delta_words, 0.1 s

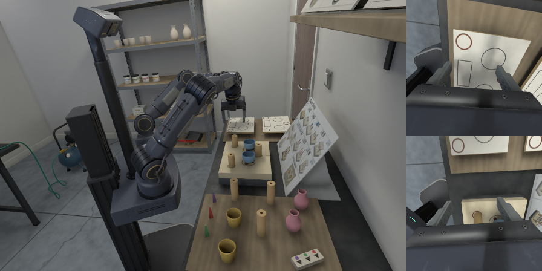R 106 474 1087, 2 99 10, 99 0 -17, 90. L 150 554 1350, -2 99 -10, 99 0 -16, 90. Base. Camera 644, -5 45 89, 99 12 0

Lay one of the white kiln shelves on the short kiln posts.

R left 1 away 2 tipaway 0 L away 1 tipaway 0 B525544487
